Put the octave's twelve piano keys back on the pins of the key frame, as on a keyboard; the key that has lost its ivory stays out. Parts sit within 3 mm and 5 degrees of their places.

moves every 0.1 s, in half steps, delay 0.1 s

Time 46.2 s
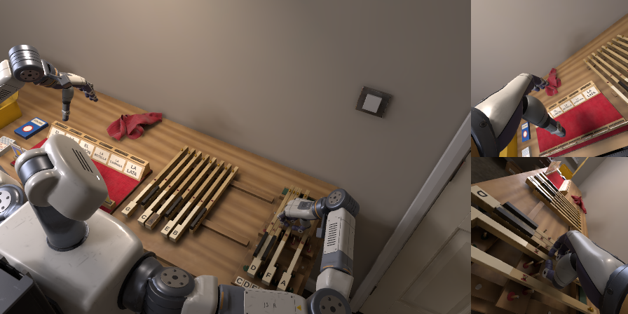C545 R557744423494600507412491547001t517535606i518558609m506543569r490541561l478540555e558701334 L391675479500600500453500412096t515512623i521394624m504394625r487393622l472396602e313675445

R500500500498500500500
hold
hold
R500500500
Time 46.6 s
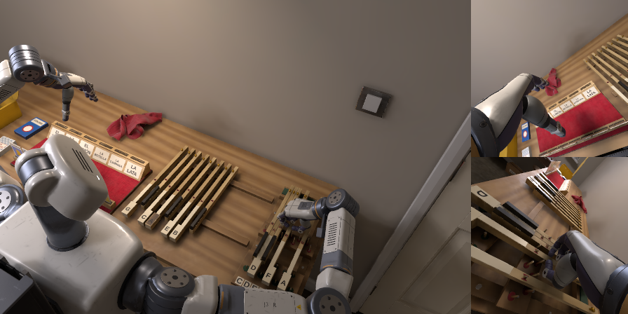C545 R557744422493600506412491547001t517535606i518558609m506543569r490541561l478540555e558701335 L391675479500600500453500412096t515512623i521394624m504394625r487393622l472396602e313675445

Rt500501500i500498499
Rt499500500i500499500
Rt500498500i500502500
Rt500497501i499503500
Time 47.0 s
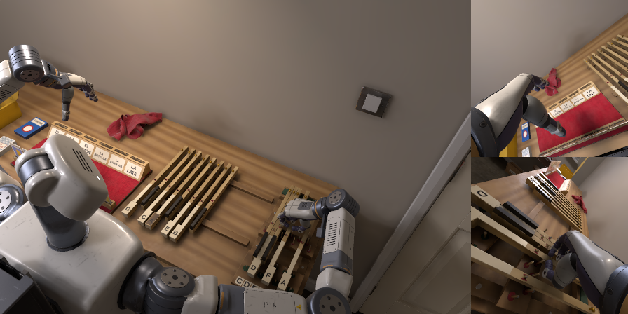C545 R557744422493600506412491547001t517535606i518558609m506543569r490541561l478540555e558701335 L391675479500600500453500412096t515512623i521394624m504394625r487393622l472396602e313675445

Rt500498500i499504500
Rm500500502r500500502l500500502
R498496502i500501499m500499503
R496488502m500500504r500500503
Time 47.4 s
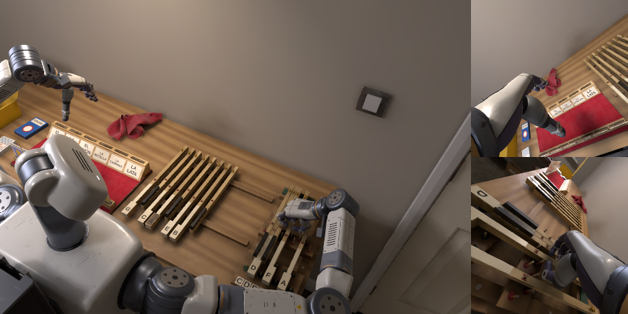C545 R557744422493600506412491547005t517533606i518562609m506543570r490541562l478540556e558701335 L391675479500600500453500412096t515512623i521394624m504394625r487393622l472396602e313675445

R479484514l500500502
R455484531t501500500r500500502e502494520
R427488552498500498500m500501502r500500502
R413494564496500496500l501499501
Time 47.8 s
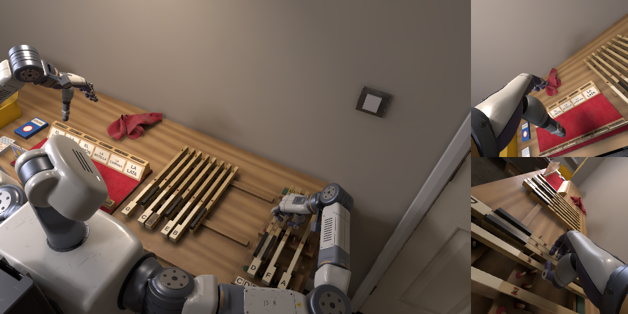C545 R551741427493600506412491547005t517532606i518562608m506543573r490541565l478540559e558701337 L391675479500600500453500412096t515512623i521394624m504394625r487393622l472396602e313675445

R403498571
R401500571498500496500
R401500571498500496500e486506574
R401500571498500496500e483502578
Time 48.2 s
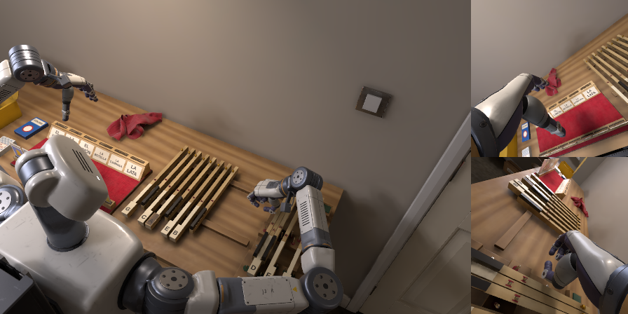C545 R532741440496600503412495547005t518532606i518562608m506544574r490541566l479539559e557703348 L391675479500600500453500412096t515512623i521394624m504394625r487393622l472396602e313675445

R401506569498500496500e479504579
R401514565e474510575
R404524559498500498500e470514572
R411528552e469516564
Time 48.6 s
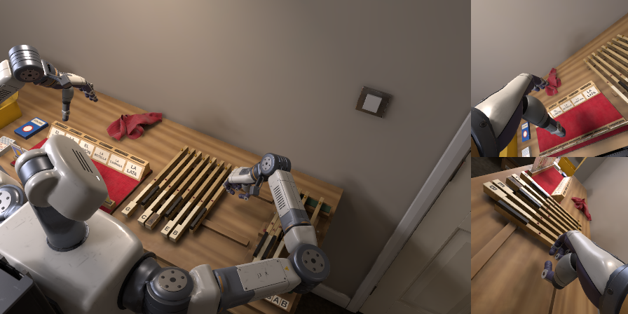C545 R512743454498600501412498547005t518532606i518562608m506544574r490541566l479539559e553704364 L391675480500600500453500412096t515512623i521394624m504394625r487393622l472396602e313675445

R428526540e473514549
R451518526
R473510513
hold
